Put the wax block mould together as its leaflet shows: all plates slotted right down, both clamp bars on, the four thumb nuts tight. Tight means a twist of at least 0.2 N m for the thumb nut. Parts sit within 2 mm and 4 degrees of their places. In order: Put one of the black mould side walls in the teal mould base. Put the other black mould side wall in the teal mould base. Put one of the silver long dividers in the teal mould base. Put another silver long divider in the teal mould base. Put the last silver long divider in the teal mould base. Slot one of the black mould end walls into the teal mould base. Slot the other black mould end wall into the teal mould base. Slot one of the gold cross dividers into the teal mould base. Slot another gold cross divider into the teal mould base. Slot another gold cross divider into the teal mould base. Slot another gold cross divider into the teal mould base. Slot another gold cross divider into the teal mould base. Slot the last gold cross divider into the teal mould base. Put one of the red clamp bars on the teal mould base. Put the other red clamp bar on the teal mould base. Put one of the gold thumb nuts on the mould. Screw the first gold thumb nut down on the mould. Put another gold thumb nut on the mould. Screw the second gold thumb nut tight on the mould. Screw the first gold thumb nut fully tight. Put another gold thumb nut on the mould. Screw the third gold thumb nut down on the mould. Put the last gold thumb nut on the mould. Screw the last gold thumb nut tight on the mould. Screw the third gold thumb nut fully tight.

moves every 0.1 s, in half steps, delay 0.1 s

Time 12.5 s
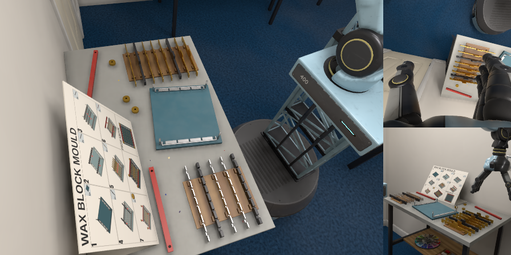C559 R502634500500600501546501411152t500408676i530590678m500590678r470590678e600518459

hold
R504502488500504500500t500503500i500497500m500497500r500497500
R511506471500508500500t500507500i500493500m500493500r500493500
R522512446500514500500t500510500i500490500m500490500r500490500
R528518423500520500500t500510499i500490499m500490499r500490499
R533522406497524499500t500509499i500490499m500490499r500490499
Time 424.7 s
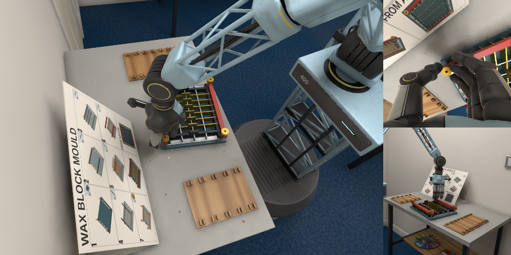C559 R497684352499600501532500595017t500477676i530519678m500517677r470519678e574529338

hold
Rt500501499i500502500m500498499r500503500
Rt500497499i500506500m500502499r500506500
Rt500493499i500508500m500506499r500508500
Rt500492500m500507500
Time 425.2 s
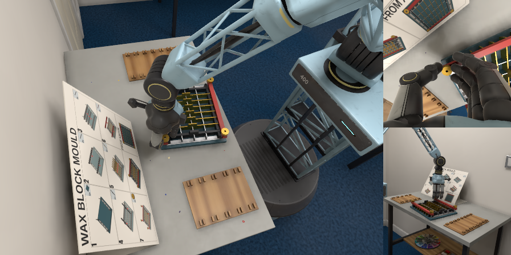C559 R498684351499600500532500595019t500477676i530522678m500519677r470521678e574528338

R502500499500494500500t500495500m500506500
R500498500500458500500m500504501
R498498501500420500500m500503501
R498498501500400500500
R500500500499396498500
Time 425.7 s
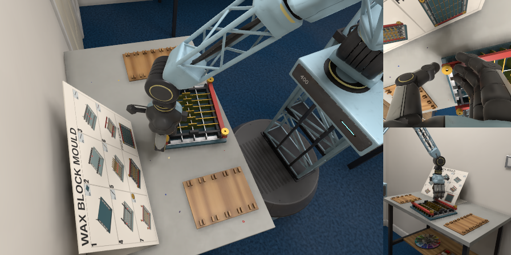C559 R498684351499600501502499600034t500470675i530528678m500527678r470527678e573527342

R500498500499398498500
R500500500500398500500
R500500500500398500500
R500500500499398498500
R499498503499398498500
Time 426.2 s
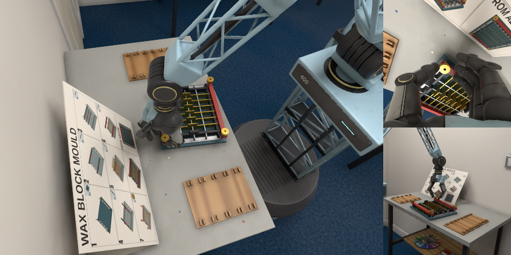C559 R498684351499600501419499559035t500470675i530528678m500528678r470527678e569523355

R501498502498398501500t500501500
R501500502498398501500t500502500
R499500503499398498500
R498500501499398498500
R499500498500398500500
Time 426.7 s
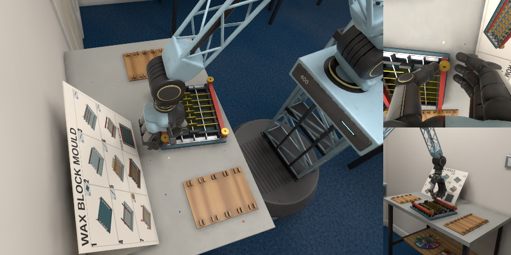C559 R498684351500600500405500467035t500469676i530528678m500528678r470527678e565522369

R502500499500398500500t500502500
R502500499499396498500
R500500500499398498500t500500501
R500500500500398500500t500499500
R502500499500398500500
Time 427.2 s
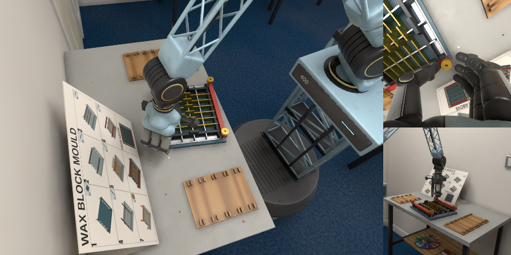C559 R498684351500600501473501404034t500471676i530528678m500528678r470527678e561523382

R502500499500404500500
R500500500497440499500
R500500500
R500500500500498500500
hold
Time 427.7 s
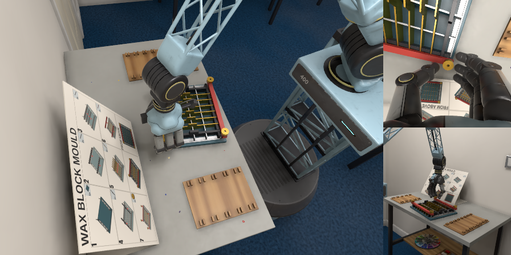C559 R498684351500600500537500407035t500470676i530528678m500528678r470527678e559524391

hold
R504502501t500502500i500499500m500499500r500499500
R508504499t500505500i500495500m500496500r500496500
R506502500
Rt500505500i500495500m500496500r500496500
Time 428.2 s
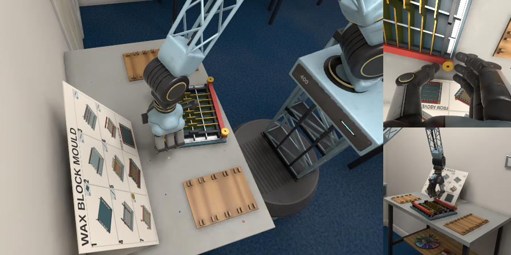C559 R499684351500600500537501407032t500471676i530526678m500527678r470526678e559524390

Rt500505500i500495500m500496500r500496500
Rm500496500r500496500
Rt500501499i500501500m500499500r500501500
R500502500500508500500t500504498i500499499m500498499r500500499
R500502500500544500500t500508497i500497499m500496499r500498499
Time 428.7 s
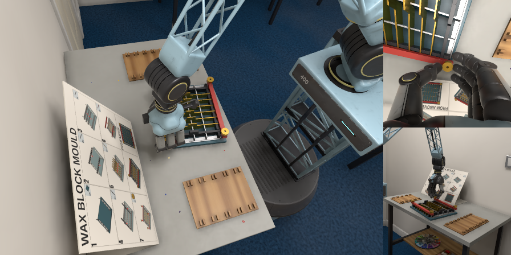C559 R499684351500600501537501407024t500476676i530520678m500523678r470521678e559524390

R500502500500580500500t500511496i500495498m500494498r500495499
R499502498500600500500m500493498
R499500498500604500500t500511497i500496499m500492498r500496499
R499500496500604500500
R499500496501604502500m500492498
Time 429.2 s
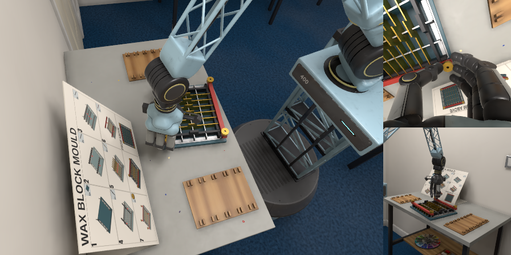C559 R499684351500600501469501405021t500479674i530516676m500523678r470517676e562523381

R499502496501604502500t500510497
R497500497501602502500t500509497m500493498
R495500498501602502500t500508497i500501500m500494498r500501500
R494500496501604502500i500501501r500501501
R494500496501604502500t500507498i500502501m500495499
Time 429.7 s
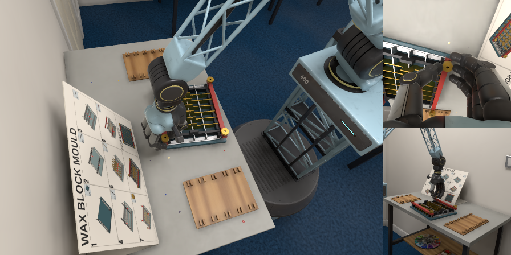C559 R500684351500600501404500471021t500478675i530514676m500522678r470516676e566522368

R495502498499604503500r500501501
R493502498499604503500m500496499
R494500500500604500500
R494500500500602500500m500497499
R494502500501602502500t500507498r500501500
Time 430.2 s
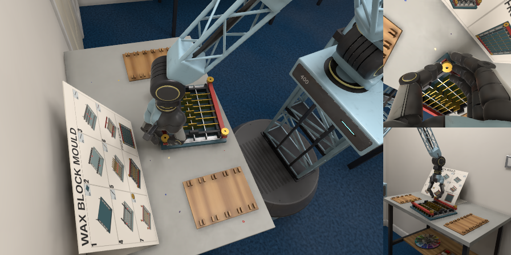C559 R500684351500600500422500562021t500477676i530516677m500521678r470517677e570523355

R497502503503604501500i500501500
R504502507502606499500
R511502509501606497500t500507498i500500501m500495499r500499500
R516502505501598497500i500499500m500496499r500499500
R510500503502562499500t500498501i500503501m500500501r500501501
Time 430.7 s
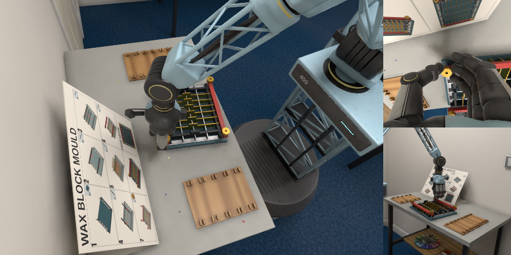C559 R498684351499600500505500600016t500480675i530517677m500519677r470518677e573527342

Rt500498501i500503501r500502501
R507502502499504498500t500498501
hold
hold
Rt500499500i500502500m500501500r500502500
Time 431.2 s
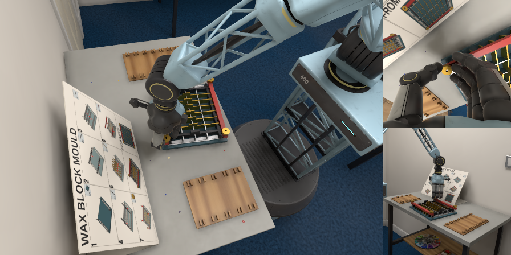C559 R499684351499600500533500594020t500477676i530519678m500520678r470519678e575528338

Rt500495500i500506500m500505500r500506500
Rt500490499i500509500m500510500r500509500
R502502499500492500500i500508500m500512500r500508500
R500500500500456500500t500495499m500511500
R500500500500416500500t500499500m500509501
R498500501500398500500i500501500
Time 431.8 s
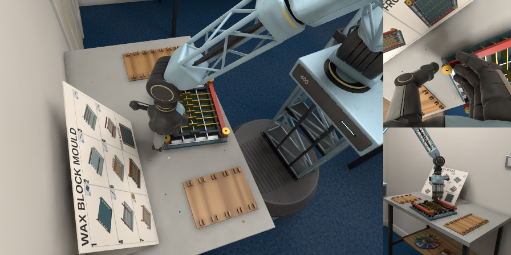C559 R499684351500600501520500598039t500468676i530528678m500530677r470528678e574527339

R500500500499396498500m500500501
R500500500499396498500
R500500500500394500500m500498501
R500500500498394501500m500497500
R500500500497396499500
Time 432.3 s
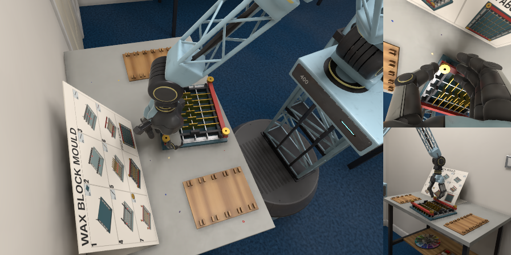C559 R499684351500600501430499572041t500468676i530529678m500533678r470529678e571524353

R498500501499396498500r500501501
R500500500500396500500m500498500
R500500500500396500500
R501500502499396498500m500499500
R500500500499396498500
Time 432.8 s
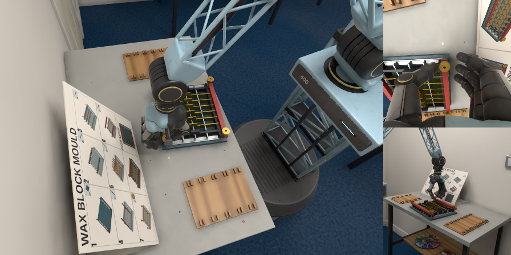C559 R499684351499600501402499482039t500468676i530529678m500530678r470530679e567522366

R499500498499396498500
R500498500500396500500
R500500500498396501500
R502500499497396499500
R500500500499396498500
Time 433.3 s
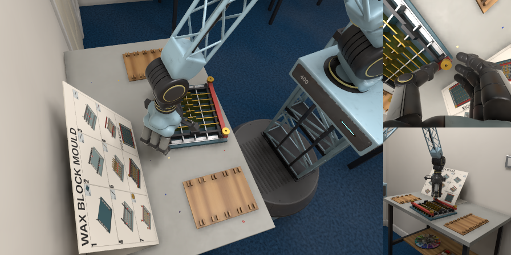C559 R499684351499600501461500408038t500468676i530529678m500529678r470530679e563522379

R500502500500396500500
R502500499500396500500
R501500502500396500500
R500500500499402498500
R500500500499440498500
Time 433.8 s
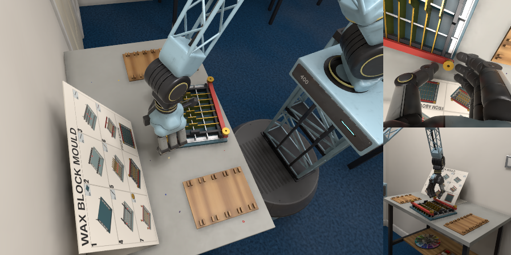C559 R499684351499600501554501416038t500468676i530529678m500529678r470530679e559525393

R500500500498478501500
hold
R500500500500502500500
hold
R500500500500494500500
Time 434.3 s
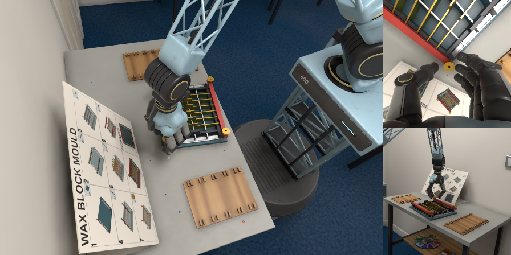C559 R499684351500600500575500434038t500468676i530529678m500529678r470530679e557526397

R502500499500462500500
R503500501500428500500
R501500502500412500500
R500500500500416500500
R500500500500448500500
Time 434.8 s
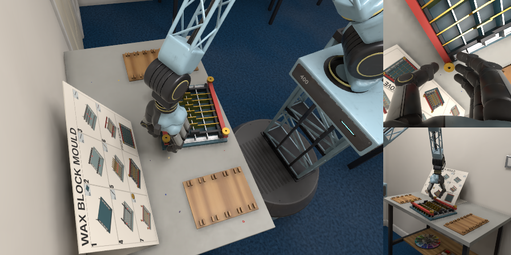C559 R499684351500600500596500473038t500468676i530529678m500529678r470530679e555528403

R500500500500482500500
hold
hold
R504504488t500502500i500498500m500498500r500497500
R509508478t500505500i500494500m500494500r500494500
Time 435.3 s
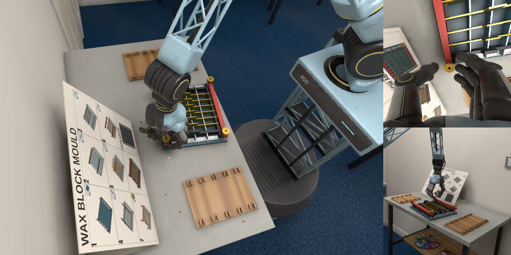C559 R499684351499600501600501496038t500468676i530529678m500529678r470530679e555530406

R507508483t500508500i500491500m500491500r500491500
R502502493t500510500i500489500m500489500r500489500
Rt500511500i500495500m500494500r500494500
Rt500505500i500494500m500494500r500494500
Rt500505500i500496500m500499499r500496499
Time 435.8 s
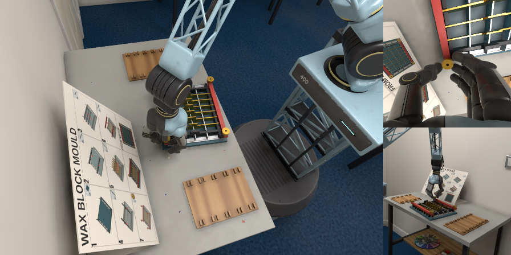C559 R500685348500600501600501496018t500478676i530519678m500520679r470519679e554530404

Rt500504498i500497499m500495498
Rt500510496i500496498m500493497r500495498
R500500500500502500500t500512495i500496498m500491497r500495498
R500500500500516500500t500511495
R500500500500532500500t500511496i500496499m500490497r500496499
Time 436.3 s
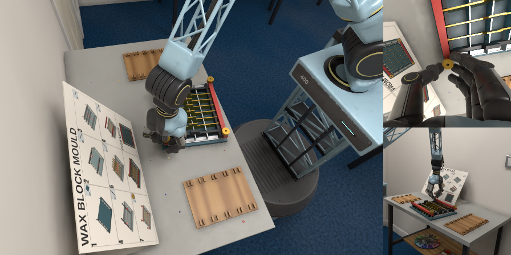C559 R500685348499600501600501495014t500481675i530514677m500519678r470512677e554530404

R499498503500548500500m500489497
R497498503500560500500t500511496
R497500503500566500500t500511496i500498499m500490497
R497500503500566500500t500510496i500499499m500491497r500501500
R499498503500564500500t500509496
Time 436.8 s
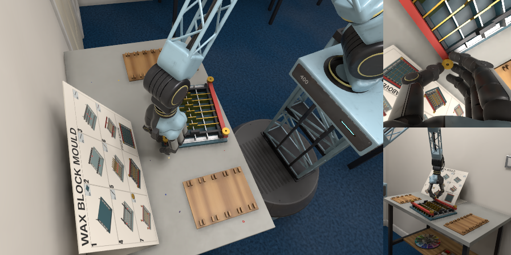C559 R499685348500600500588500452013t500482675i530512677m500518679r470509676e555528398

R501498502500560500500t500508497r500502500
R501500504502550499500i500499500m500492498
R504500505502538499500m500496499
R506500504500522500500
hold
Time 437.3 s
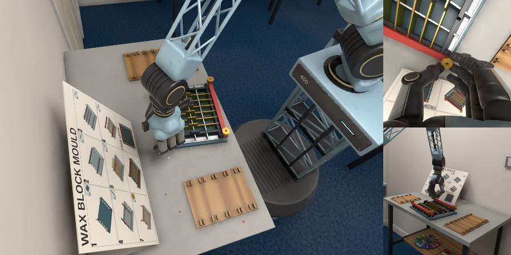C559 R498685348500600500555500417009t500482675i530513677m500515678r470510676e557526392

Rm500498499
hold
Rt500506498
Rt500502499i500499500m500499500
Rt500499500i500501500m500500501
Rm500501500r500501500
Rt500499500i500502500r500502500
Rm500502500r500502500
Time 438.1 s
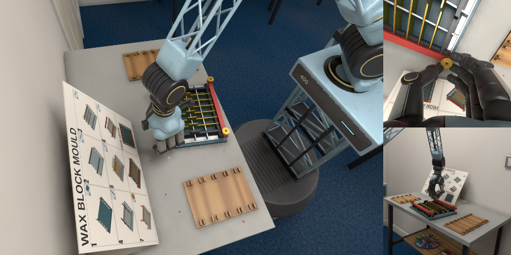C559 R498685348499600500553500415012t500480676i530514677m500515678r470511676e557526392

R507500502502496499500t500497500i500504500m500504500r500504500
R507498502502464499500t500493500i500508501m500508500r500509501
R508498499501432497500t500488500i500511501m500511500r500513502
R508498499499416498500t500487499i500511500m500510500r500513501
R507500496500412500500t500493500i500508500r500509501
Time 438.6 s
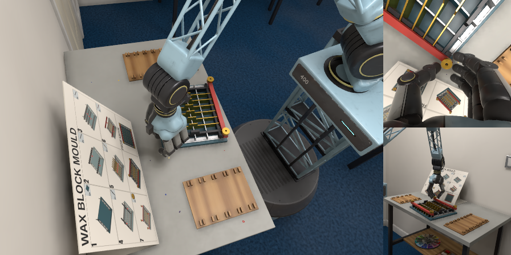C559 R499685348500600501578500437030t500471676i530524678m500525678r470522677e557527395

R508500497500412500500t500499500
R506498498500420500500
R503500501500450500500r500502500
R502500499
hold
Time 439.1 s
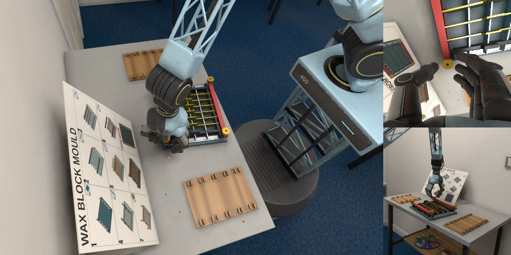C559 R500685348499600501600501496038t500468676i530529678m500529678r470529678e554530404

hold
R500502500t500501500i500499500m500498500r500499500
Rt500505500i500496500m500495500r500495500
R500502500t500508500i500492500m500492500r500492500
Rt500510500i500490500m500490500r500490500
Rt500511500i500489500m500490500r500489500
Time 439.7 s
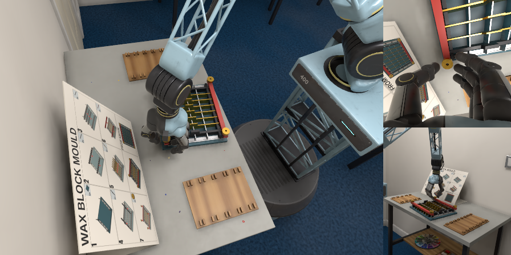C559 R500685348499600501600501496030t500472676i530526678m500525678r470526678e554530404

Rt500505499i500498500m500497500r500498500
Rt500510496i500497498m500495498r500497498
Rt500513494i500496497m500493496r500496497
Ri500496498m500492497
R501498502500502500500t500514495i500494499m500489497r500494499
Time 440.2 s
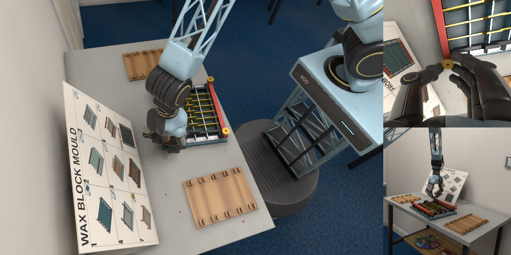C559 R500685348500600501600501496015t500481674i530515676m500519678r470516676e554530404

R501498502500516500500t500516494i500494499m500487496r500495499
R499498503500532500500t500517493i500493498m500486495r500495499
R499498503500550500500
R499498504500560500500t500517493i500493498r500497500
R499500504500566500500t500516493i500495498m500488496
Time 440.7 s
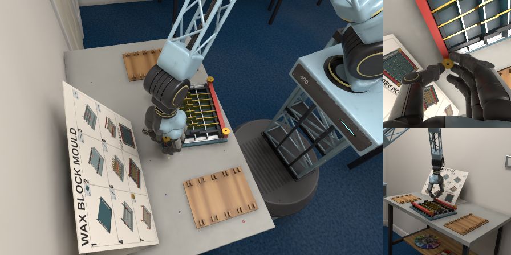C559 R499685348500600500595500469010t500483674i530513676m500517677r470509674e554529401

R500498506500568500500t500514494m500490497r500499500
R502498506500564500500t500513494m500492497r500501500
R504500505502560499500t500512495m500492497
R506500504502550499500t500511496i500496499r500502501
R505498502502538499500t500511496i500497499r500502501
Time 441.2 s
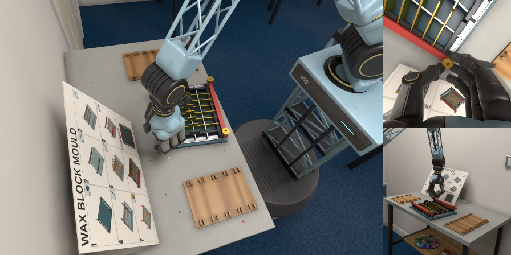C559 R498685349500600500564500423010t500483674i530513676m500516677r470509675e556527394

R507500502500524500500m500493498
Rt500511496
Rt500510496r500501500
Ri500498499
Rm500494498r500501500
Rt500509496
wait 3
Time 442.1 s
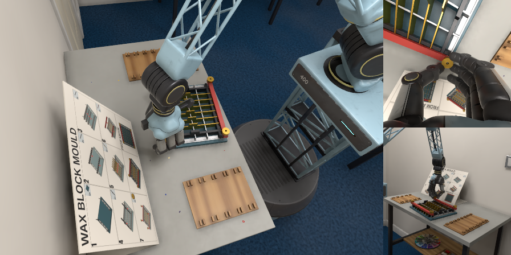C559 R498685349499600500553500415011t500482675i530513676m500516678r470511675e557526392

Rt500511496i500497499
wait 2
Rt500506498i500499499m500497499
Rt500499500i500500499m500499500
Ri500501500m500501500r500501500
hold
Rt500500499i500502500m500502500r500502500
R506500500502496499500m500502500r500502500
R506498500502466499500t500497500i500506501m500505500r500506501
R508498497499432498500t500492500i500511502m500509500r500511502
